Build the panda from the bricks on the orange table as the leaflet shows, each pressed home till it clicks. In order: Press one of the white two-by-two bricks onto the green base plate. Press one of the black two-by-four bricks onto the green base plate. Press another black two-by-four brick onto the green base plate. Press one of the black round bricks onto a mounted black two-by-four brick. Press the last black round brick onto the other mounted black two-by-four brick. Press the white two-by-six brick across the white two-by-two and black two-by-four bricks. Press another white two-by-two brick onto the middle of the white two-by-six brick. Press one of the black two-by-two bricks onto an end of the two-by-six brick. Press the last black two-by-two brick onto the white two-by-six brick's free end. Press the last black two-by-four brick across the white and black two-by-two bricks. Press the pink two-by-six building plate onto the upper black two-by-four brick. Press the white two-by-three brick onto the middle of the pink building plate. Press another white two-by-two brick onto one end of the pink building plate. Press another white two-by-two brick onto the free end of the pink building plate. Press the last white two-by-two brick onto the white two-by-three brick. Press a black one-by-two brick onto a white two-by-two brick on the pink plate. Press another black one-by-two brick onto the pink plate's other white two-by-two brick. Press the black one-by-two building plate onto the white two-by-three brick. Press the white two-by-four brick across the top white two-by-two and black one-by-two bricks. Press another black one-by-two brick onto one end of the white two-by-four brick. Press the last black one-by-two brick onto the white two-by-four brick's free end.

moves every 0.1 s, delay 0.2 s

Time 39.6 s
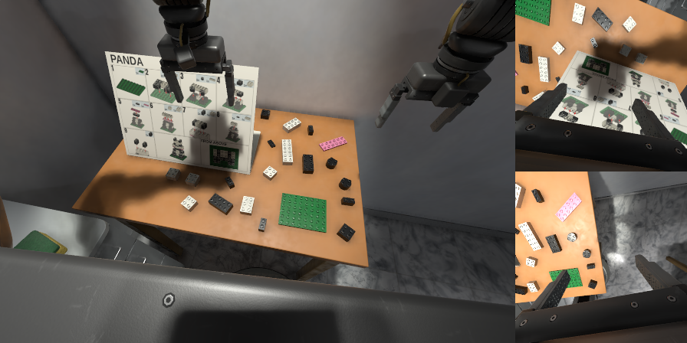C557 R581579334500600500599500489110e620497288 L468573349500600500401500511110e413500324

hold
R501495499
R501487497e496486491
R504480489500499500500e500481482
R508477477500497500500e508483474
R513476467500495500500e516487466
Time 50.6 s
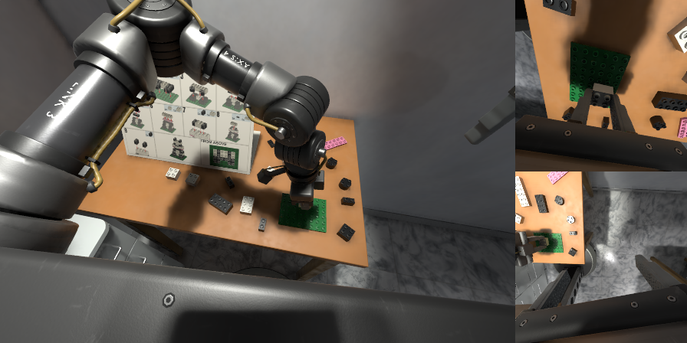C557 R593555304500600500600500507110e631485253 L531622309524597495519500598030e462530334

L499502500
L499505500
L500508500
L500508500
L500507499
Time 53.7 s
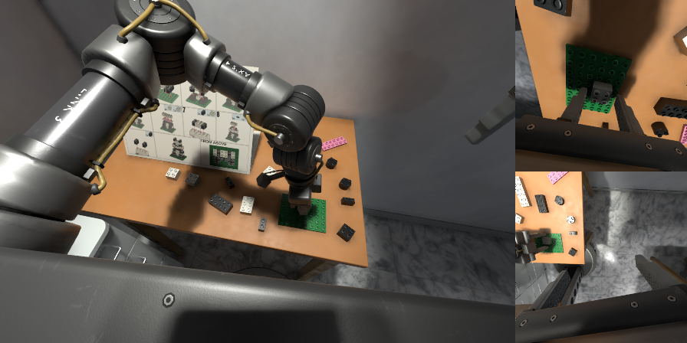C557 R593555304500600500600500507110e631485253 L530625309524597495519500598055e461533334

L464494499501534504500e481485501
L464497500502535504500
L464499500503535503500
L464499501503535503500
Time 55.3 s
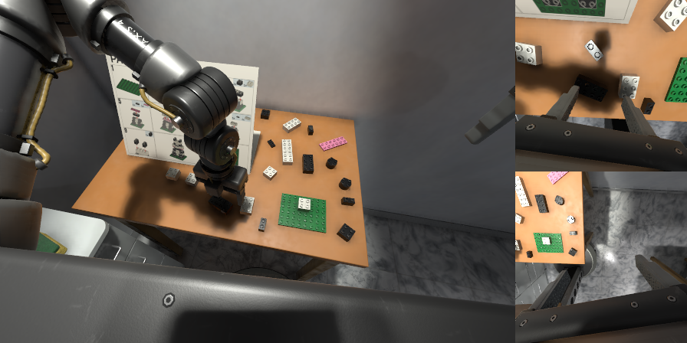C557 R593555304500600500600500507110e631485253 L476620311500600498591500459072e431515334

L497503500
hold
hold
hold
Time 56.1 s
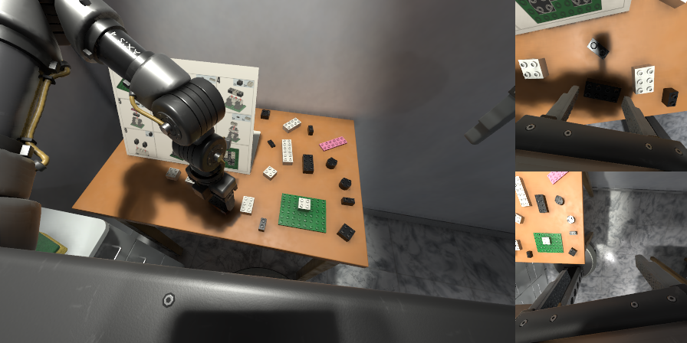C557 R593555304500600500600500507110e631485253 L472625311500600500583500444072e428519335

L500511500
L499507500
L500503500
L500501500
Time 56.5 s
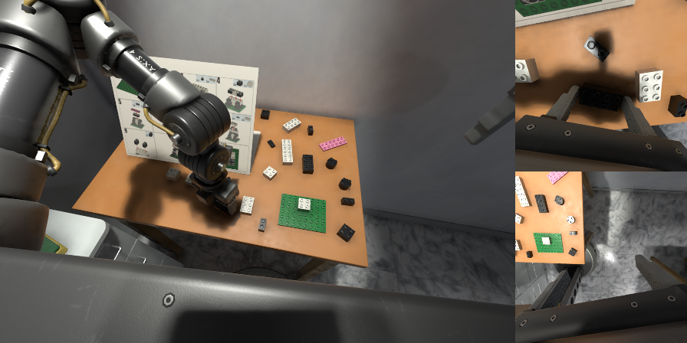C557 R593555304500600500600500507110e631485253 L472631311500600501584501445072e431525337

hold
hold
L500500499500500500460
L500500500500500500460
L500500500500500500460
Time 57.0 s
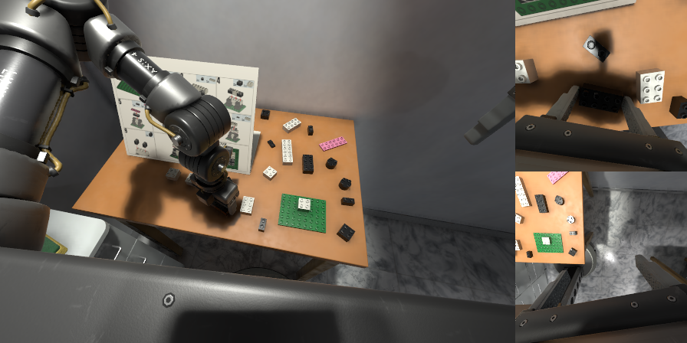C557 R593555304500600500600500507110e631485253 L472631311500600501584501445072e431525337

L500500500500500500460
L500498500500500500490
L500492500500500500490
L500484500500501500490
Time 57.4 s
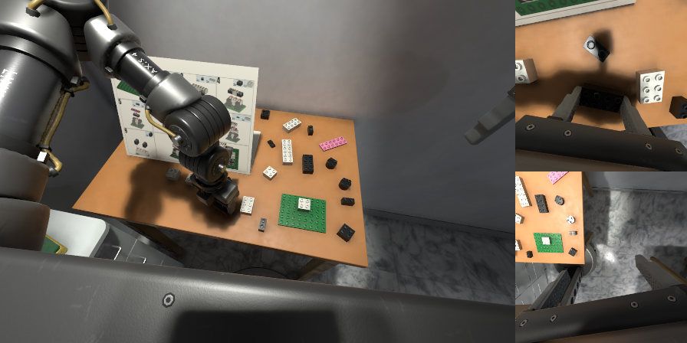C557 R593555304500600500600500507110e631485253 L472631311500600501584501445062e431525337

L502478500500503500500
L504475500499506500500
L504478501499507500500
L503483501500506500500
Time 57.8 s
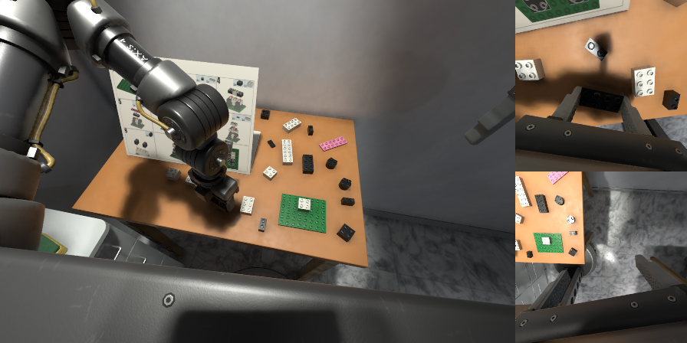C557 R593555304500600500600500507110e631485253 L473625311500600501582501443062e430520336

L502491500500504500500
hold
hold
hold
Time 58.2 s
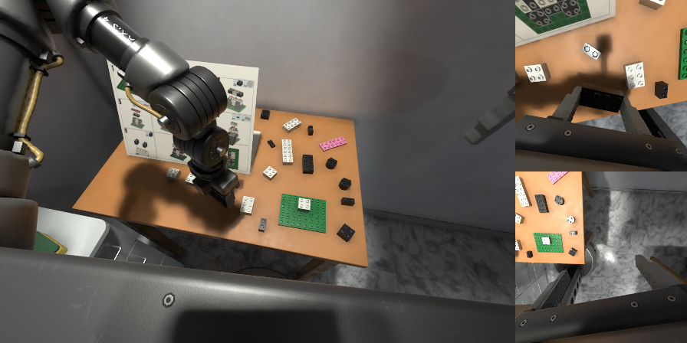C557 R593555304500600500600500507110e631485254 L474619311500600500578500437062e429514334

hold
R500497500 L500497500
R500492500e499492499 L500492500e500489499
R500486500e500485499 L499485500e501483499
R499480499e500479500 L499480500e501478500
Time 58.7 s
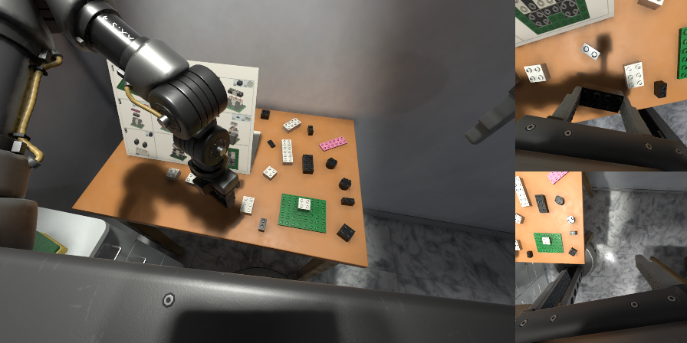C557 R593554304500600500600500507110e631485253 L474618311500600500578500437062e429514334

R500475499e500477499 L500475500e499476499
R500472500e498475499 L500472500e498473498
R500473500e498475499 L500473500e498473498
R499475500e499476500 L500476500e499476499
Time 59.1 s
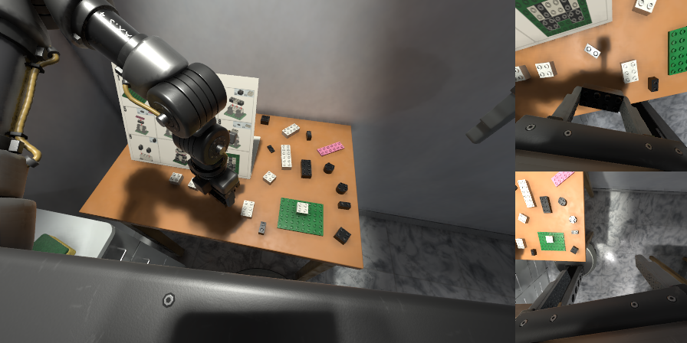C557 R593554304500600500600500507110e631485253 L474617311500600500578500437062e429514333

R500478500e501478500 L500479500e500479500
R500479500e501478500 L500479500e500479500
R500478500e500478500 L500477500e500477500
R500478500e500478500 L500477500e500478500
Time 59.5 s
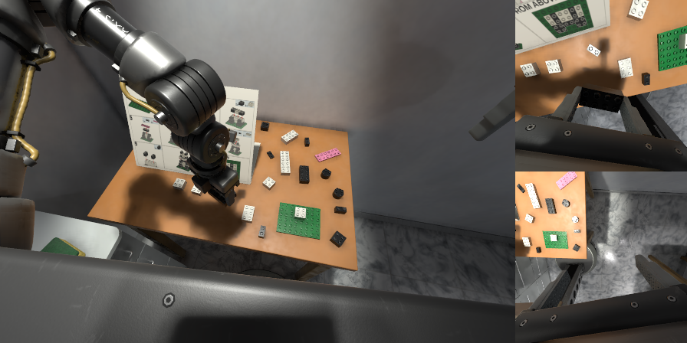C557 R593553304500600500600500507110e630485253 L474617311500600500578500437062e429513333

R500478500e501478500 L500479500e500479500
R500478500e500478500 L500479500e500478500
R500479500e500479500 L500479500e500478500
R500480500e501479500 L500479500e500479500
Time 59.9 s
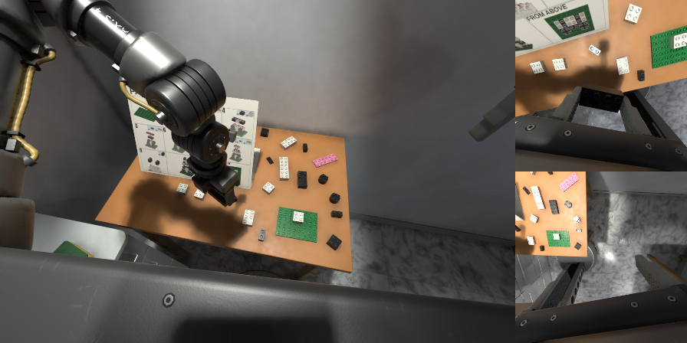C557 R593553304500600500600500507110e630485253 L474617311500600500578500437062e429513333

R500478500e500478500 L500478499e500478500
R500477500e500478500 L500478500e500478500
R500478500e500479500 L500479500e500479500
R499480499e501479500 L500479500e500480500
